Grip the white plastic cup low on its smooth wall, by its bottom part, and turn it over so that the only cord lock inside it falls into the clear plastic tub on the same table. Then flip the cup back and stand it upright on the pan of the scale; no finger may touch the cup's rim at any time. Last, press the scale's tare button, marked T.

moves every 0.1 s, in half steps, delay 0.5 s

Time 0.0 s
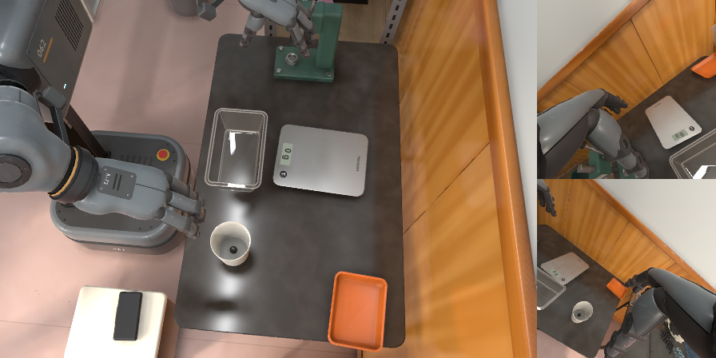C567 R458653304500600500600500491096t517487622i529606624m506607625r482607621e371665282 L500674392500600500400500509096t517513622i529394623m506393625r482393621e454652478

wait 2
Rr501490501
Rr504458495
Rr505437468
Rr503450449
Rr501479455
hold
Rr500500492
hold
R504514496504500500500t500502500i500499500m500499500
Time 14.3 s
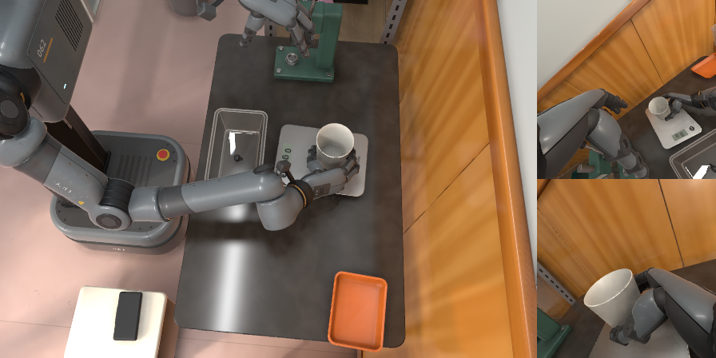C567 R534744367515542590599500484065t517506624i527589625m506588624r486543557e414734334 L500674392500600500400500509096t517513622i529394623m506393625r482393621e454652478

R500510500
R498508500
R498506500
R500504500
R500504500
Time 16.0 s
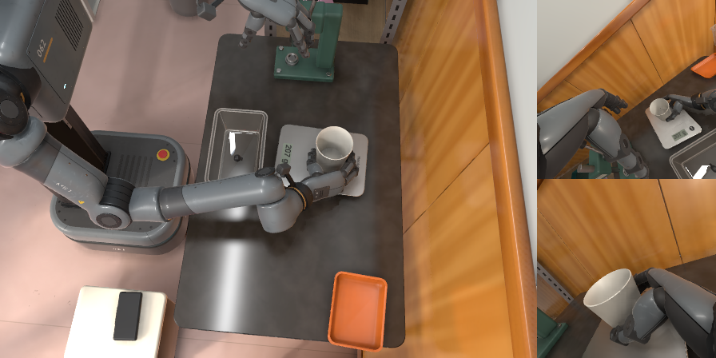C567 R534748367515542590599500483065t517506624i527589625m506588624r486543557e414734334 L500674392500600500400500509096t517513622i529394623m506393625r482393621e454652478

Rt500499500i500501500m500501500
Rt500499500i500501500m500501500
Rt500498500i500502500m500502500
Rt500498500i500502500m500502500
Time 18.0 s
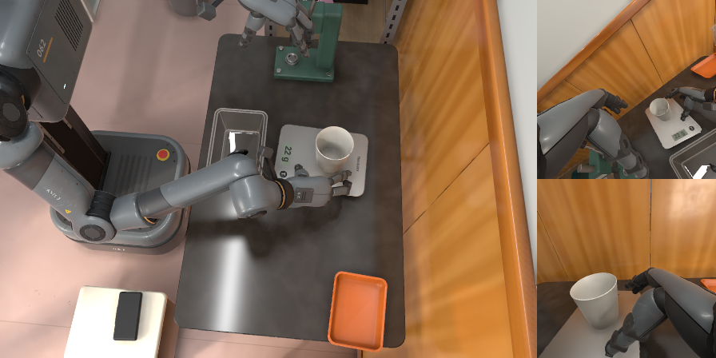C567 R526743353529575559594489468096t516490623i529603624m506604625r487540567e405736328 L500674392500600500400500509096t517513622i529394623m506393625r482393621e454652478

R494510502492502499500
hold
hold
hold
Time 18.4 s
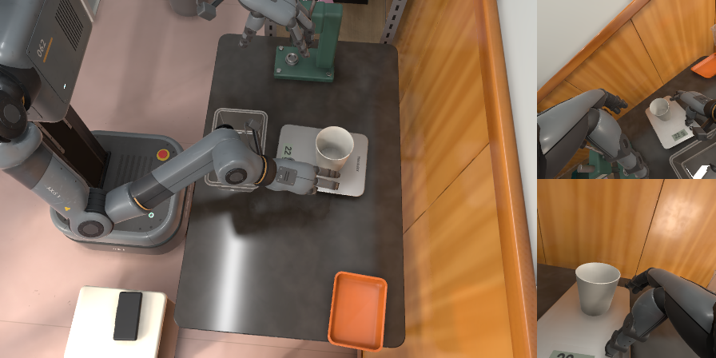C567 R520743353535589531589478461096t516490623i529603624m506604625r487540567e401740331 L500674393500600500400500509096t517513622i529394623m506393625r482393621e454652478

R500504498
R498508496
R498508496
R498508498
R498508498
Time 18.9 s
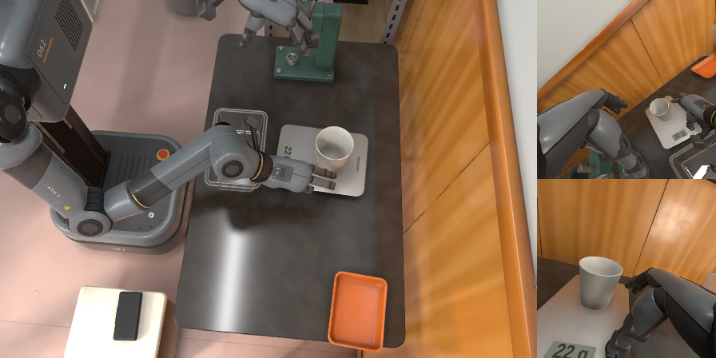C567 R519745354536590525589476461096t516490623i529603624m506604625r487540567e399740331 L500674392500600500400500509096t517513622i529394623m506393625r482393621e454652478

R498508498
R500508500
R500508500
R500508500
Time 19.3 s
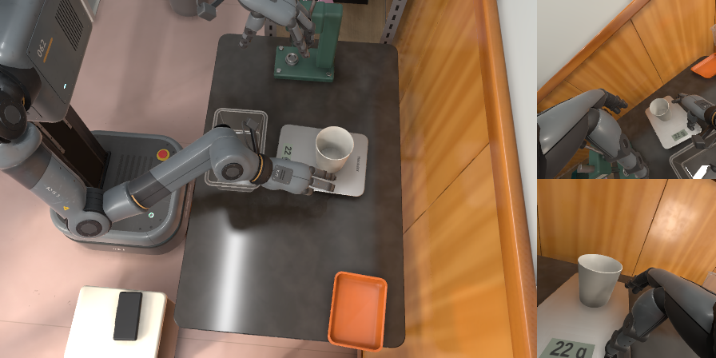C567 R519746353535590526589476461096t516490623i529603624m506604625r487540567e399741331 L500674392500600500400500509096t517513622i529394623m506393625r482393621e454652478

R500510500
R500500500
hold
hold
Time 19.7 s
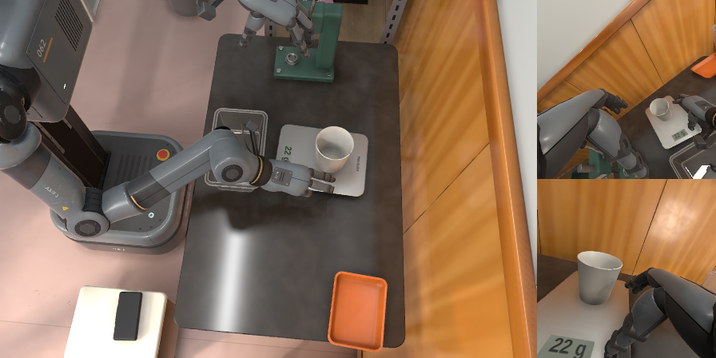C567 R519748353535590526589476461096t517490623i529603624m506604625r487540567e398741331 L500674392500600500400500509096t517513622i529394623m506393625r482393621e454652478

hold
hold
hold
R500488500
R500470500
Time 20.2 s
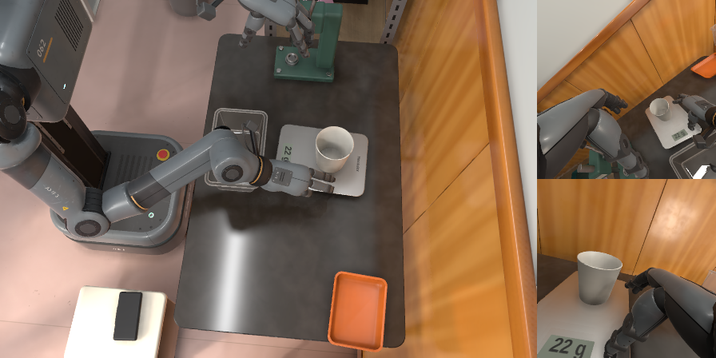C567 R519748353535590526589477461096t517490623i529603624m506604625r487540567e398741331 L500674392500600500400500509096t517513622i529394623m506393625r482393621e454652478

R494444496
R489426489
R481414483
R476410476
R474418472
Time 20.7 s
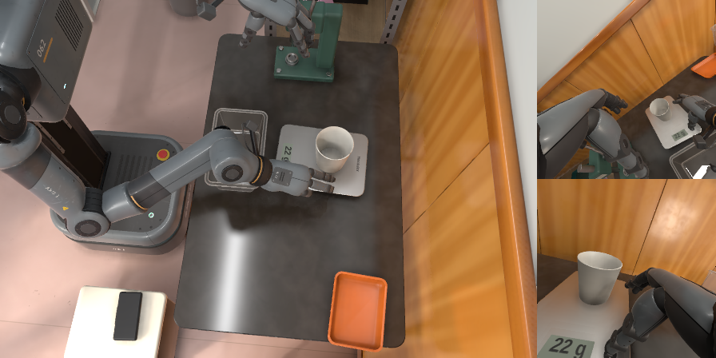C567 R519747353535590526589477461096t517490623i529603624m506604625r487540567e398741331 L500674392500600500400500509096t517513622i529394623m506393625r482393621e454652478

R474430474
R479450481
R489468487
R496486494
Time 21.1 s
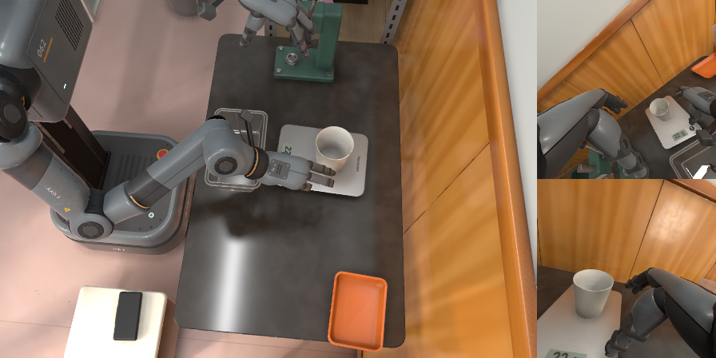C567 R517732350536590526589476461096t517490623i529603624m506604625r487540567e401739329 L500674392500600500400500509096t517513622i529394623m506393625r482393621e454652478

R498496498
hold
hold
hold
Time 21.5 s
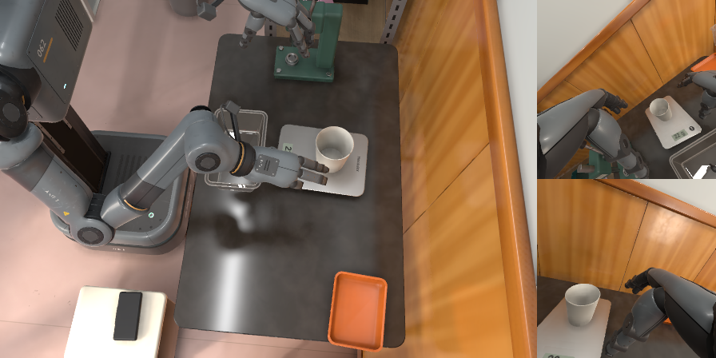C567 R511717345536590526589476461096t517490623i529603624m506604625r487540567e404736326 L500674392500600500400500509096t517513622i529394623m506393625r482393621e454652478

hold
hold
hold
hold
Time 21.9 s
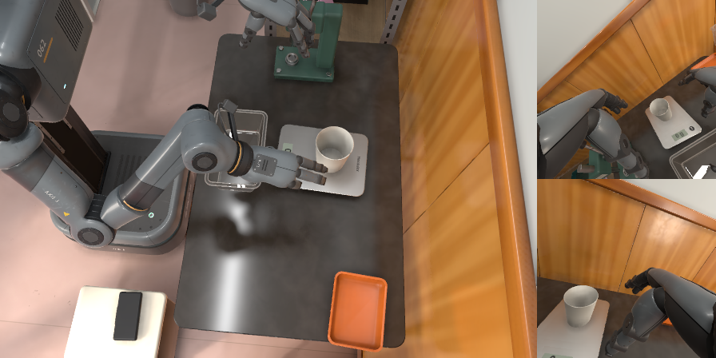C567 R511715344536590526589476461096t517490623i529603624m506604625r487540567e405735325 L500674392500600500400500509096t517513622i529394623m506393625r482393621e454652478

hold
hold
hold
hold
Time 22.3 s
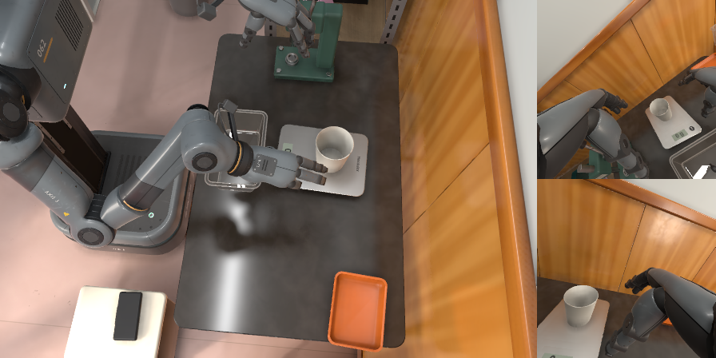C567 R511715344535590526589476461096t517490623i529603624m506604625r487540567e405735325 L500674392500600500400500509096t517513622i529394623m506393625r482393621e454652478

hold
hold
hold
hold
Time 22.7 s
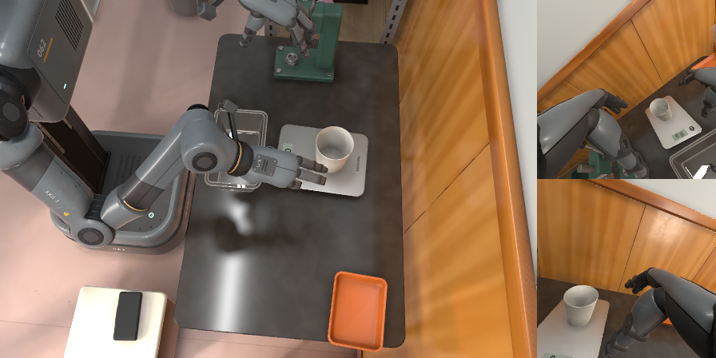C567 R511715344535590526589476461096t517490623i529603624m506604625r487540567e405735325 L500674392500600500400500509096t517513622i529394623m506393625r482393621e454652478

done
